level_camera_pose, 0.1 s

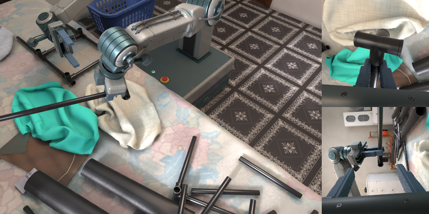R -287 527 652, 59 0 -81, -3 100 -2, 76. L -151 548 495, -27 95 18, 30 26 -92, 15. Camera 744, 0 78 63, 100 0 0
R428632413559500419497600498076 L462637374473595518530526408015

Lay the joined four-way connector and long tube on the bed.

L478642371479595523510526404000
